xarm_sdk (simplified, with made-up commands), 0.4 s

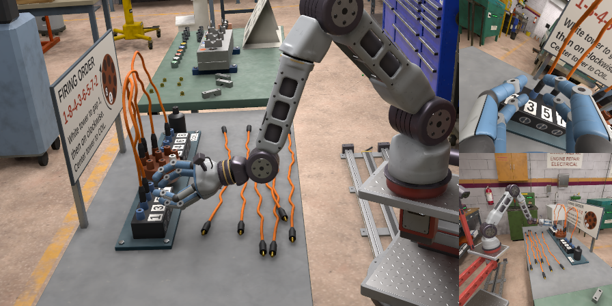R 840 -443 125, 51 -83 -22, -68 -54 49, 24, tips 18 -20 147, 18 20 146, -18 20 147, -18 -20 146. Base. Camera 1684 408 773, -72 -54 -43, -57 82 -8
arm.set_servo_cartesian([839.9, -442.8, 124.5, 114.2, -57.8, 10.5])
arm.set_gripper_position(164)
arm.move_thumb(18.2, -20.4, 146.5)
arm.move_index(18.4, 20.0, 146.3)
arm.move_middle(-18.4, 20.2, 146.7)
arm.move_ring(-18.4, -20.4, 146.5)
base.move(0.0, 0.0, 0.0)

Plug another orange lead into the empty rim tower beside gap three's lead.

arm.set_servo_cartesian([838.2, -430.4, 122.9, 118.2, -26.3, 25.0])
arm.set_gripper_position(166)
arm.move_index(18.4, 20.5, 146.1)
arm.move_middle(-18.4, 20.5, 146.8)
arm.move_ring(-18.4, -20.4, 146.1)
base.move(-0.2, -0.1, 0.0)
